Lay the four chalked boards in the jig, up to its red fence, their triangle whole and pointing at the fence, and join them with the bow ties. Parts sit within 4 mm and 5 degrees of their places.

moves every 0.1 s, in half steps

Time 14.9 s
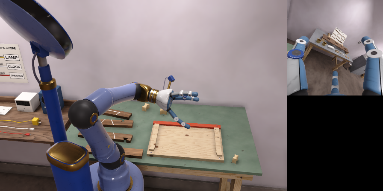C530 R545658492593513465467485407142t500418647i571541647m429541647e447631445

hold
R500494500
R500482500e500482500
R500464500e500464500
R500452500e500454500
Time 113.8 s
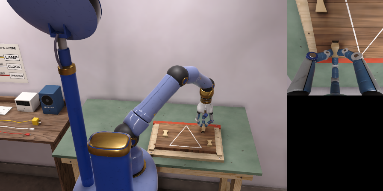C530 R579745580499600497423501563009t500487645i511507646m490506645e533641529

hold
hold
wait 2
R500506500
R500510500
R500512500
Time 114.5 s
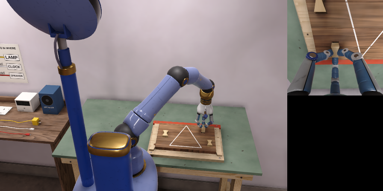C530 R579747579499600496423501564009t500487645i511507646m490506645e533642529

R500512500
R500514500
R500514500i475483479
R500514500
R499514499
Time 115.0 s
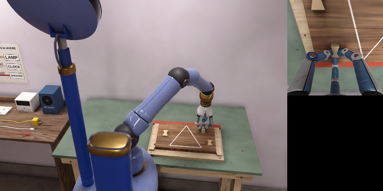C530 R579750579499600496423501564009t500487645i511506646m490506645e534644530

R499512499
R500508500
hold
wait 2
R500500500t500511494i486491491m513493492
Rt500499500i499500500m501500500
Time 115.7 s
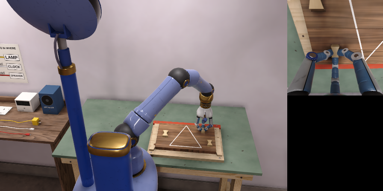C530 R578752579499600496423501564009t500487646i511507646m490506645e535645530

R500498500i501500500m499500500
R500496500t500499500i501501500m499501500
R500496500t500499499i501501499m499501499
R500490500t500498499i501501499m498501499
R500474500t500491500i508504500m490505500
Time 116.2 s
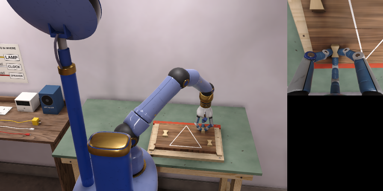C530 R578751579499600496423501564015t500484645i514508646m488507645e534644530

R503456497t500486501i512507501m486508501
R510444482501502496500t500482501i516509501m483509501
R520444466504508490500t500482501i516509501m484510501
R530448446506512487500t500487500i513507500m487507500
R539456433508516485500
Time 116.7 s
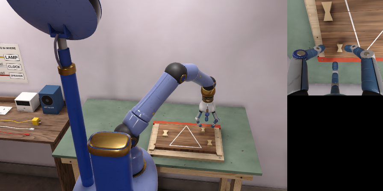C530 R581739575503600498425504566059t500461647i532518647m468518646e530635523

R547460424509518484500m496502500
R549460423510520482500
R548460420512520481500
R548462417513520482500
R547464421512518484500
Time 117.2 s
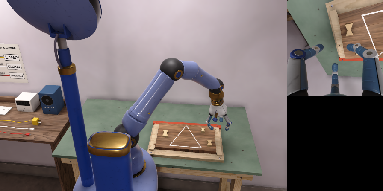C530 R595728552521598507440507580070t500457646i537521647m463521646e525624510

R543466428512516484500
R534472442509514487500
R526480456508510491500
R516490477
R505496491501502499500
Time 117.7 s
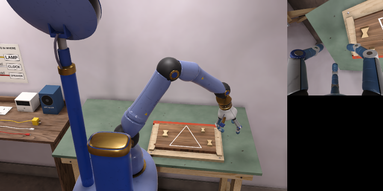C530 R604721539531594512449505586070t500457646i537521647m463521646e522620501

hold
hold
hold
hold
hold
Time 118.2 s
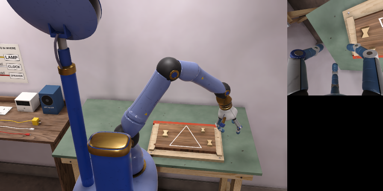C530 R604721539531594512450505586070t500457646i537521647m463521646e521620501

hold
hold
hold
hold
